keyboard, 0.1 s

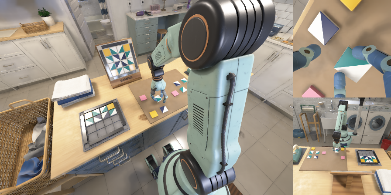R 89 531 402, 16 97 -20, -58 26 77, 47, tips 0 -41 147, 25 10 149, -25 9 149. Base. Camera 601, 0 79 61, 100 0 0

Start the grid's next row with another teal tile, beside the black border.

> a24 s11 q5 x14
